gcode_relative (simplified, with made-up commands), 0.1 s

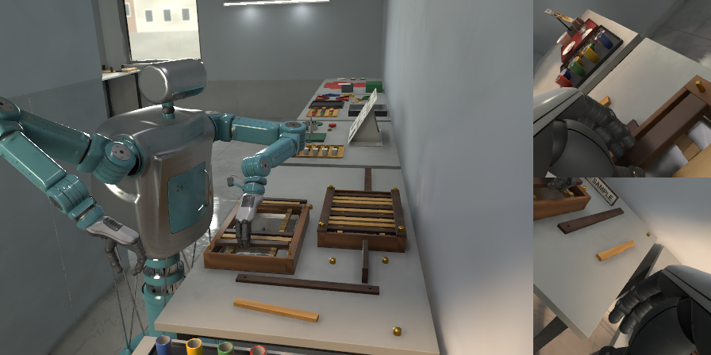R 277 -420 138, 1 0 -100, 94 34 1, 25, tips 15 27 124, 24 67 125, 6 67 125. L 405 -80 77, 0 0 -100, -27 96 0, 17, tips 15 -29 125, 23 -62 125, 6 -61 125. Base. Camera 1031 -1109 686, -45 83 -33, 89 46 -4

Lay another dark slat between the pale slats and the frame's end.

T2 G91 G1 X-0.6 Y-0.2 Z0.4 A0.8 B0.6 C-0.8 S2.6
